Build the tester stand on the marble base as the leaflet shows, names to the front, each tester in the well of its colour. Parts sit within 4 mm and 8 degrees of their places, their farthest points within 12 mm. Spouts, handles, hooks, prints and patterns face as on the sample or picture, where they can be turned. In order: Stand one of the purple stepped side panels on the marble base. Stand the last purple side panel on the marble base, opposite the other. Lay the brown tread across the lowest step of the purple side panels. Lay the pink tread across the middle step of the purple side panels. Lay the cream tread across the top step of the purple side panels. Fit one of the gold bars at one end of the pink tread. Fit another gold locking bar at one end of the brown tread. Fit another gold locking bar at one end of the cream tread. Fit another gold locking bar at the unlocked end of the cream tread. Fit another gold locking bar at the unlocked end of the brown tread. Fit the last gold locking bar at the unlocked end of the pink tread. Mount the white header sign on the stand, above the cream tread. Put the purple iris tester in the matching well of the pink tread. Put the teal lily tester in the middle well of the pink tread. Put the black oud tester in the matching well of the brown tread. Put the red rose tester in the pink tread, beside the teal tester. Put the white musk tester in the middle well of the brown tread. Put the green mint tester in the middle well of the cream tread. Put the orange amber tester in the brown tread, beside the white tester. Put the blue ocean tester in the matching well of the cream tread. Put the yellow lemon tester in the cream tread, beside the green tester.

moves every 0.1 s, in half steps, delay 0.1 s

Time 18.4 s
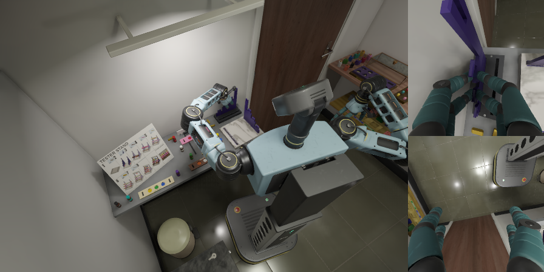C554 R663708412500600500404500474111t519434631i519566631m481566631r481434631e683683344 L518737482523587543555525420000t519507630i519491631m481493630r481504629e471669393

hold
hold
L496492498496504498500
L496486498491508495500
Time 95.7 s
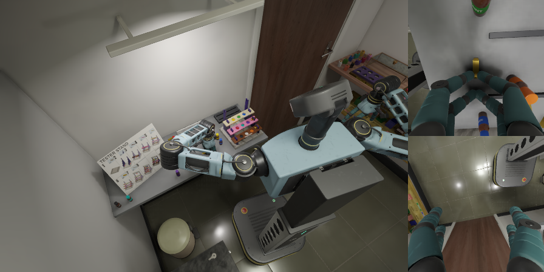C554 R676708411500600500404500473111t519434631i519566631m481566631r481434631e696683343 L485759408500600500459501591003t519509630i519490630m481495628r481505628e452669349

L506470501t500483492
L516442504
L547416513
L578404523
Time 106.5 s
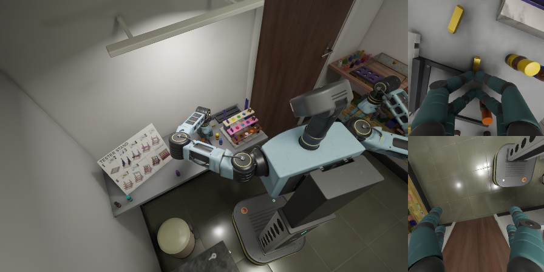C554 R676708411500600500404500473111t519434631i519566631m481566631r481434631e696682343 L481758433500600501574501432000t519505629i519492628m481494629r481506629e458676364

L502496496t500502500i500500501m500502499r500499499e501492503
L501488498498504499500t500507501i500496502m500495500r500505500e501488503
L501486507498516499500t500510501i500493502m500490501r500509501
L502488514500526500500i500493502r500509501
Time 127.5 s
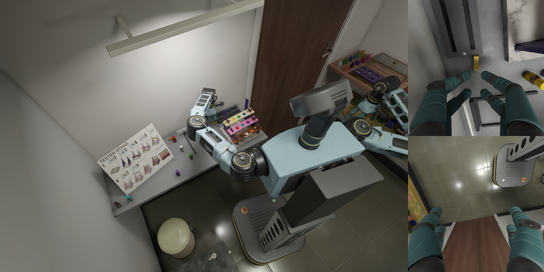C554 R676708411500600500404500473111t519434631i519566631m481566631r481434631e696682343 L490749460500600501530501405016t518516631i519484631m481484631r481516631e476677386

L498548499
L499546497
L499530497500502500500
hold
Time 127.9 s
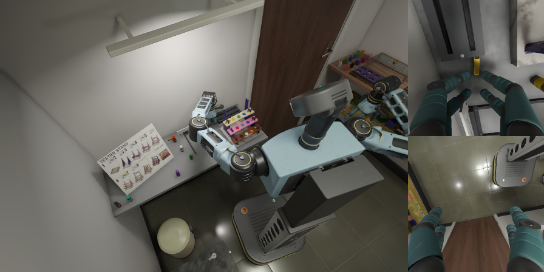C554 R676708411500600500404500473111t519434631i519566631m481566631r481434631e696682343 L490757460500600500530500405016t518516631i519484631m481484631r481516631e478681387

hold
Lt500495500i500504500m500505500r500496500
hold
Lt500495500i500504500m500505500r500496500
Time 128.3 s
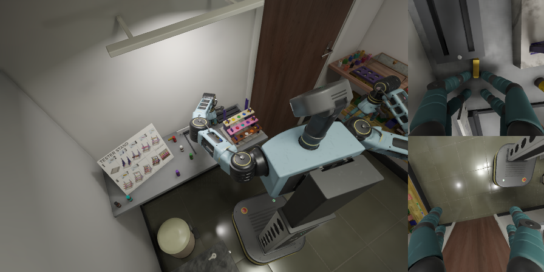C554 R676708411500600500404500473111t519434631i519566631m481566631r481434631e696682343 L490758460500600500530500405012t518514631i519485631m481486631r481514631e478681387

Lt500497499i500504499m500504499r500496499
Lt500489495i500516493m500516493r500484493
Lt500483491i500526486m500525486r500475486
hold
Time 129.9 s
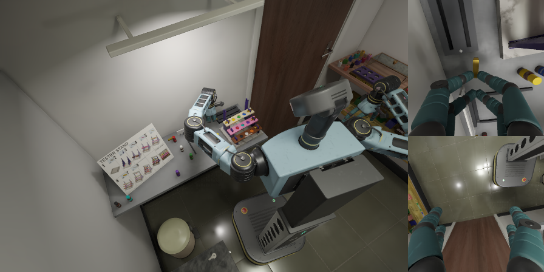C554 R676709411499600500404500473111t519434631i519566631m481566631r481434631e696682342 L489742455499600501531501405004t518509630i519489630m481495629r481506629e471672381

L515402402498496499500t500490496i500516493r500489495e440448426
L526418390498494499500t500491496i500515493m500510495r500490495
L539442378499492497500
L549468372497490496500r500491495
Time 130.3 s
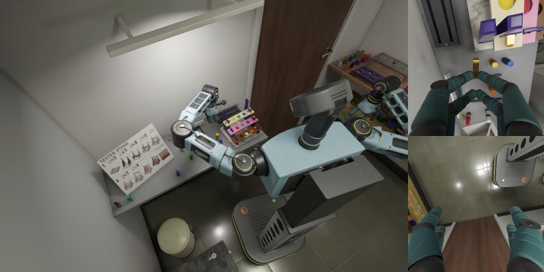C554 R676708411499600500404499473111t519434631i519566631m481566631r481434631e696682343 L494726437500600502534502406004t518510630i519489630m481495629r481506629e460665367

L559498373497488496500i500514494m500509496r500491496
L565526380497486496500
L567558402497484496500
L563580427497484496500e497522496
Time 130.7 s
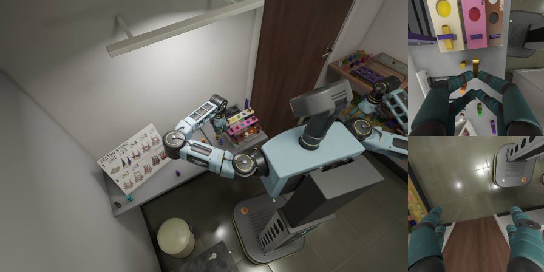C554 R676708410500600500404500473111t519434631i519566631m481566631r481434631e696682343 L503728418501600502540502408004t518509630i519489630m481495629r481506629e456665358

L550580456497486496500
L533564479499488497500
L516538490t500492497
Lr500492496
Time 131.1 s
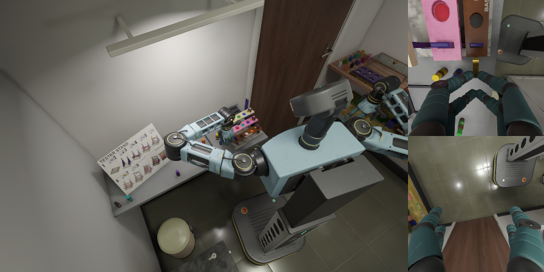C554 R676708411500600500404500473111t519434631i519566631m481566631r481434631e696682343 L512742411502600501548500412004t518509630i519489630m481495629r481506629e456670359

Li500513494m500508496
Lt500492497
hold
L501500498t500493497i500512495m500507496r500493497
L507506499500492500500
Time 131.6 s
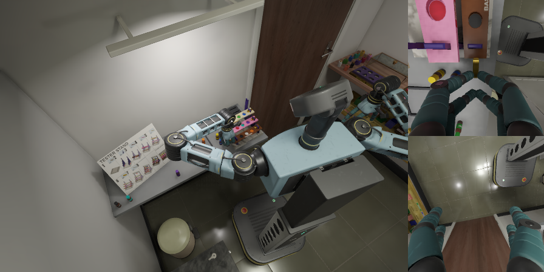C554 R676708411500600500404500473111t519434631i519566631m481566631r481434631e696682343 L512742410502600501549500413005t518510631i519489630m481494629r481506629e456670359

L513514500500484500500m500507497
L515514501500484500500
L514510503500490500500
L513504505
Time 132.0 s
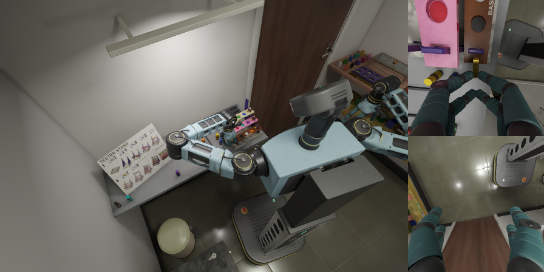C554 R676708411500600500404500473111t519434631i519566631m481566631r481434631e696682343 L514744411502600501556500417005t518510631i519489630m481494629r481506629e457671362

L513500505
hold
hold
hold
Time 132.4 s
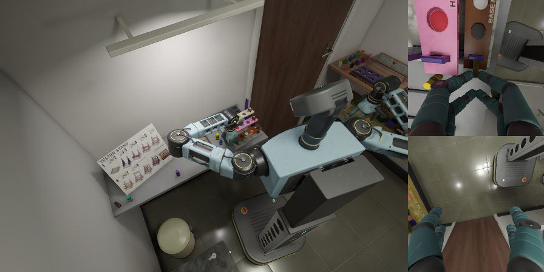C554 R676708411500600500404500473111t519434631i519566631m481566631r481434631e696682343 L516745412502600501556500417005t518510631i519489630m481494629r481506629e458671364

hold
Lt500497499i500506498m500503499r500497499
Lt500501500i500501500m500499500r500500499
Lt500502500i500498500m500498500r500502500
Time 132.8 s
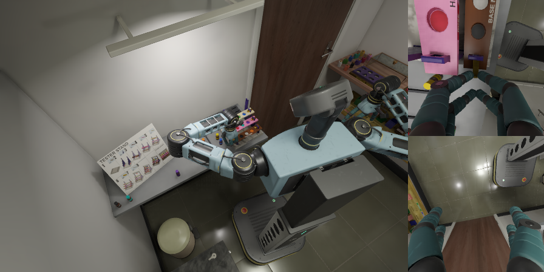C554 R676708411500600500404500473111t519434631i519566631m481566631r481434631e696682343 L516745412502600501556500417006t518511631i519488631m481493630r481507629e458671364

Lt500504500i500496500m500496500r500504500
Li500496500m500496500r500504500
Lt500503500m500496500r500504500
Lt500502500i500499500m500495501r500504501
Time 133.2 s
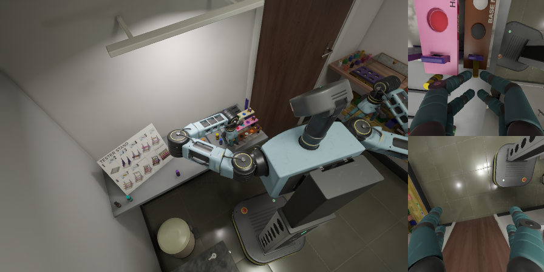C554 R676708411500600500404500473111t519434631i519566631m481566631r481434631e696682343 L516745412502600501556500417014t518515631i519484631m481489630r481511629e458671364

Lm500495501r500504502
L492500494t500501500m500496501r500504502
L477500483
L473500474505502503500
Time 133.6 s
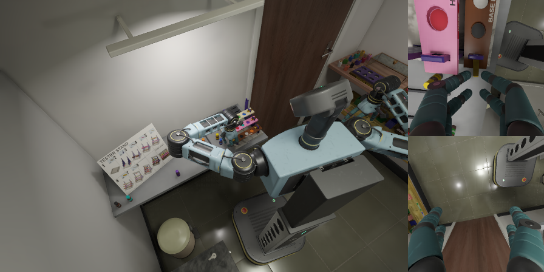C554 R676709411500600500404500473111t519434631i519566631m481566631r481434631e696682343 L515745411502600501556500417016t518516631i519484631m481485630r481515631e457671362

L484502474511506510500i500499500
L499502477517510516500r500501500
L507502481518512516500
L513502489514510512500
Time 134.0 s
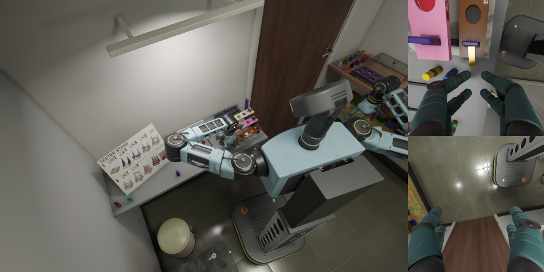C554 R676708410500600500404500473111t519434631i519566631m481566631r481434631e696682343 L513745407496600509552510415016t518516631i519484631m481484631r481516631e456671359

L521502499508506506500
L524500510
L526500516
L522500514
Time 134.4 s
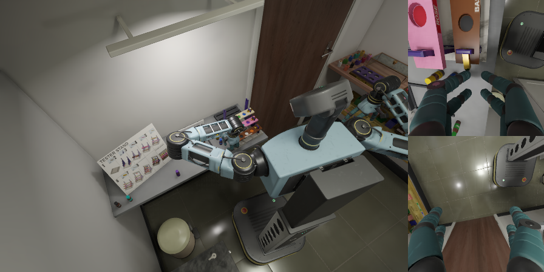C554 R676708411500600500404500473111t519434631i519566631m481566631r481434631e696682343 L517745408492599514549516414017t518516631i519483631m481484631r481516631e458672363

hold
hold
hold
hold
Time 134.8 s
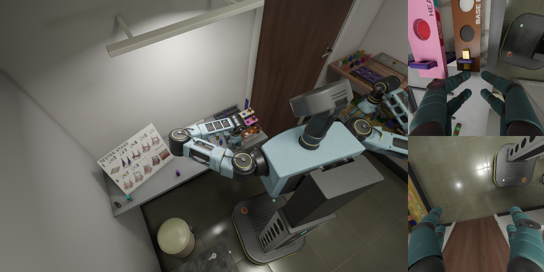C554 R676708411500600500404500473111t519434631i519566631m481566631r481434631e696682343 L519745410492599514549516414017t518516631i519483631m481484631r481516631e459672365

L474498489501498498500e485492472
L446496483502492496500t500506500i500494500m500493500r500506500
L410492491506476489500t500513500i500488500m500487500r500513500
L384490507509460482500
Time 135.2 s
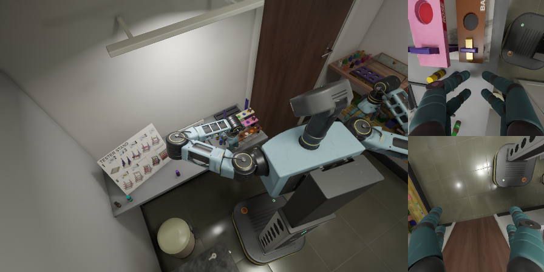C554 R676709411499600500404499473111t519434631i519566631m481566631r481434631e696682343 L511745408494599515554516417028t518522631i519478631m481479631r481521631e454671356

L367486525515444476500m500492500
L362484539518434473500r500503500
L363482546523428474500
L362482548528424476500
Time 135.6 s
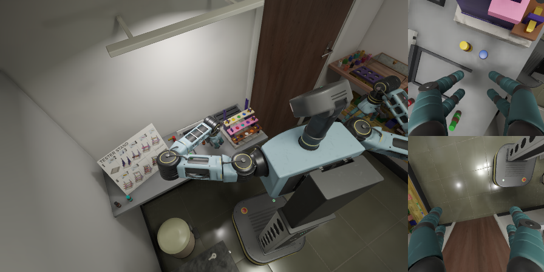C554 R676708410500600500404500473111t519434631i519566631m481566631r481434631e696682343 L487742415503597524583511445041t518529631i519472631m481471631r481529631e451672335

L364484549533422479500
L364484549536422483500
L364486549538422488500
L365490547539422494500
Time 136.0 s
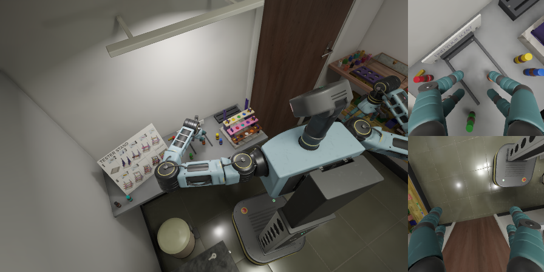C554 R676708410500600500404500473111t519434631i519566631m481566631r481434631e696682343 L462739424498590544600506493042t518529631i519471631m481471631r481529631e451672326

L367496548539422498500
L369502544539424502500
L375514541536430505500
L389528532532440508500e497508541
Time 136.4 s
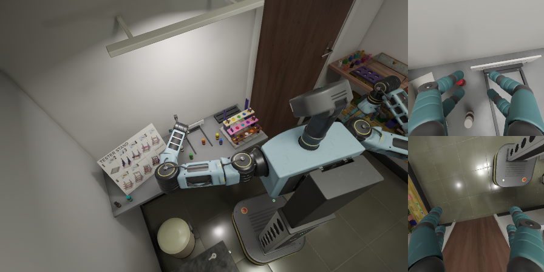C554 R676708410500600500404500473111t519434631i519566631m481566631r481434631e696682343 L437740432474578557592502540042t518529631i519471631m481471631r481529631e451673328

L416536522522458509500
L445536510512476506500
L474526502
L491512500504496502500
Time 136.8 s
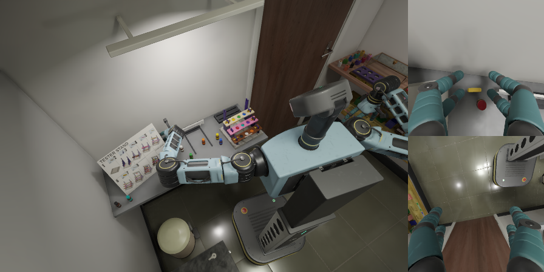C554 R675708411500600500404500473111t519434631i519566631m481566631r481434631e696682343 L424746435460571558582500557042t518529631i519471631m481471631r481529631e451675334

hold
hold
hold
hold
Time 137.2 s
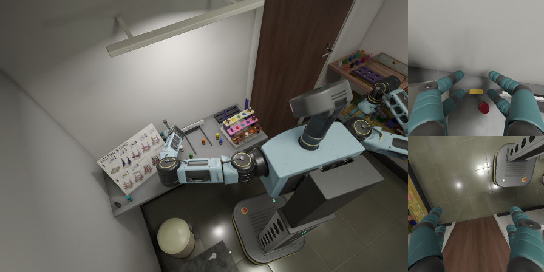C554 R676708411500600500404500473111t519434631i519566631m481566631r481434631e696682343 L424746435459571558582500558042t518529631i519471631m481471631r481529631e451675334

hold
L502498501
L504498502
hold
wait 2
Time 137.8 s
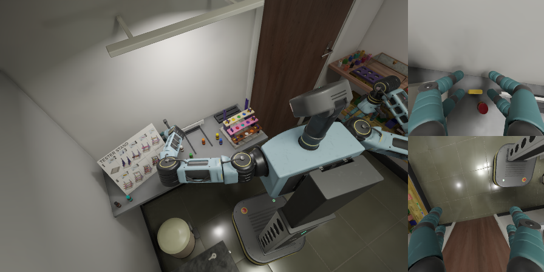C554 R676708411500600500404500473111t519434631i519566631m481566631r481434631e696682343 L424746435459571558582500558042t518529631i519471631m481471631r481529631e451675334

L495518502500498500500
L490536506
L491550504
L496548503499498502500
L501532498
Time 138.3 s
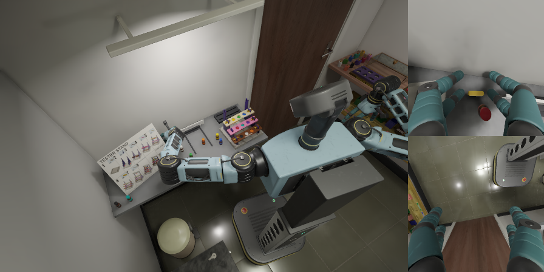C554 R676708411500600500404500473111t519434631i519566631m481566631r481434631e696682343 L423753436459571558581500558042t518529631i519471631m481471631r481529631e451677338

L501514498500500500500
hold
Lt500495500i500505500m500504500r500495500
hold
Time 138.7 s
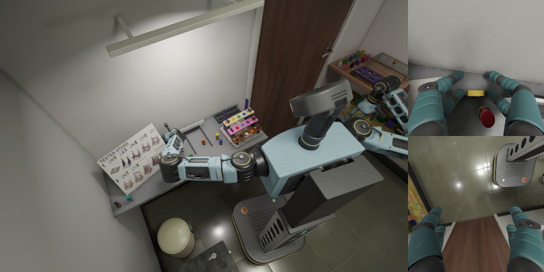C554 R676708410500600500404500473111t519434631i519566631m481566631r481434631e696682343 L423755436459571557581500559041t518529631i519471631m481471631r481529631e451678339

Lm500504500
L499500497t500496499i500506499m500506499r500493499
Lt500489497i500518495m500518495r500481495
Lt500482494i500527489m500527490r500471489
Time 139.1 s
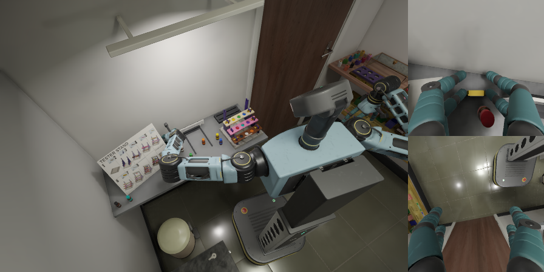C554 R676708410500600500404500473111t519434631i519566631m481566631r481434631e696682343 L423755437459571557581500559028t518523630i519478631m481476630r481525631e451678339

Lt500503501i500495501m500499501r500499500
hold
Lm500498501
hold
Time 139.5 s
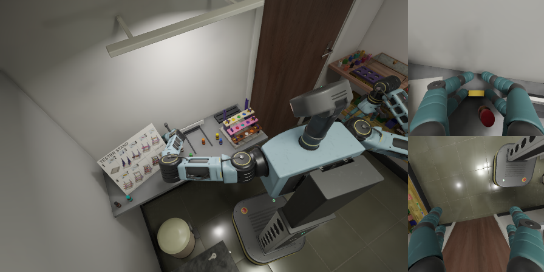C554 R676708410500600500404500473111t519434631i519566631m481566631r481434631e696682343 L423755436459571557581500559024t518521630i519481630m481476631r481524631e451678339

hold
hold
hold
Lr500498500
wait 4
Lm500501499r500497499
hold
hold
Lm500502500
hold
L499486497
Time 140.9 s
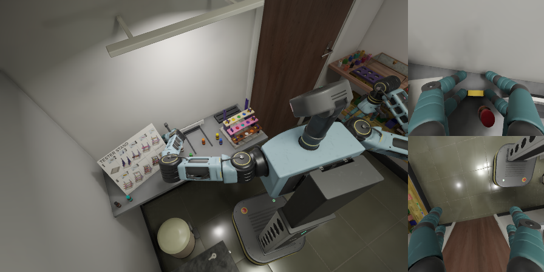C554 R676708411500600500404500473111t519434631i519566631m481566631r481434631e696682343 L423755436459571557581500559031t518523631i519477631m481476631r481524631e451678339

L501460498
L513432496
L536412487500498500500m500503500r500497500
L569418471500492500500
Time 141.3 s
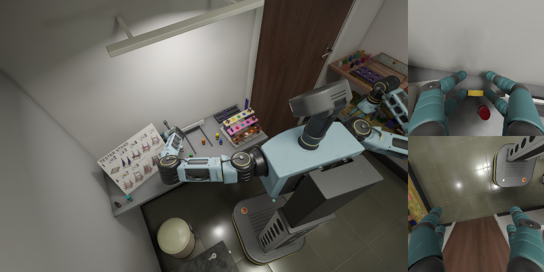C554 R675708411500600500404500473111t519434631i519566631m481566631r481434631e696682343 L425746436458571557581500559031t518523631i519477631m481475631r481524631e451675334

L603440454500484500500
L624472440500474500500
L630496428500462500500m500503499
L628518418500452500500e499506536
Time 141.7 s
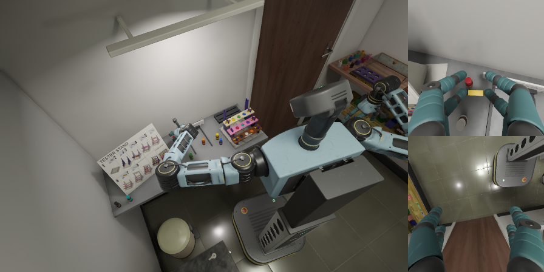C554 R676708410500600500404500474111t519434631i519566631m481566631r481434631e696682343 L445738426450571550571500570031t518523631i519476631m481476632r481524631e451674329

L626534415500444500500m500504499
L620544421500440500500
L617552428498438499500r500497499
L603552441498446499500
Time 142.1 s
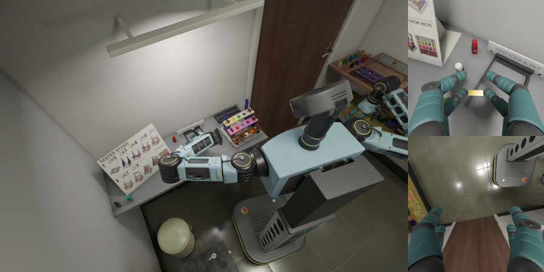C554 R676708410500600500404500473111t519434631i519566631m481566631r481434631e696682343 L466746411436571530543500590031t518523631i519476631m481476631r481524631e452678343

L581544457498458499500
L552538473500472500500m500504499
L528536485
L510530494t500505500i500495500m500498499r500503499
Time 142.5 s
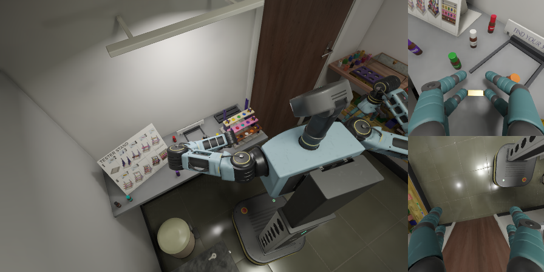C554 R676708411500600500404500473111t519434631i519566631m481566631r481434631e696682343 L477753405431571517524500597031t518523631i519476631m481476631r481524631e456685356

L502518496m500497499r500504499
Lm500496499r500504499
Lt500502500m500497500r500503500
hold
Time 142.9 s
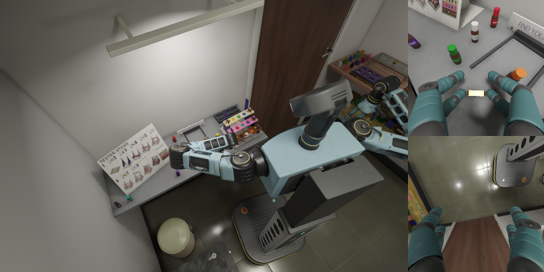C554 R676708411500600500404500473111t519434631i519566631m481566631r481434631e696682343 L477756405432571517523500597040t518528631i519472631m481473630r481528630e457686357

Lr500501501
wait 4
L498502499
hold
hold
L497482496
L497466496499504497500t500494500i500506500m500505500r500494500
L497460501497522489500t500488500i500512500m500511500r500488500
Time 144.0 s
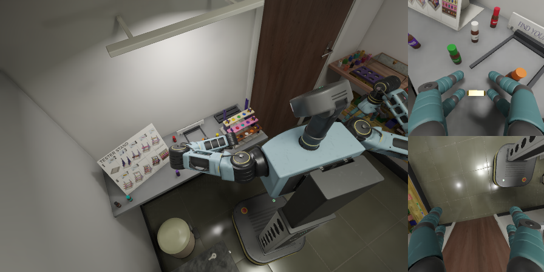C554 R676708411500600500404500473111t519434631i519566631m481566631r481434631e696682343 L477754405432571517524500597041t518529631i519472631m481472631r481529631e456685356

L496468503492542480500t500491500i500508500m500508500r500491500
L496482503487560473500t500492498i500513497m500513497r500487496
L496492503482572470500t500497500i500504500m500503500r500496500
L496498503478578468500t500491497i500513495m500512496r500486495
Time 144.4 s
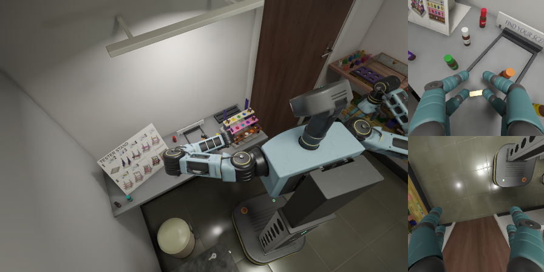C554 R676708411500600500404500473111t519434631i519566631m481566631r481434631e696682343 L477749406448580528549501587017t518517630i519484630m481484630r481516630e451678340

L497498501475580469500t500481492i500526486m500526487r500473486
L498496490471580474500t500497499i500506498m500506498r500494498
L500492482469580477500t500508504i500489505m500491504r500511505
L500492470465580481500
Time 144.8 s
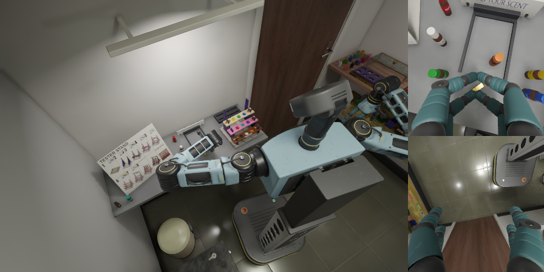C554 R676708410500600500404500473111t519434631i519566631m481566631r481434631e696682343 L478749405478592531584502553000t518509628i519495626m481492627r481506627e451674325

L501492467463580485500
L501498469462580491500
L500500475463578494500m500498501
L498502483467566499500
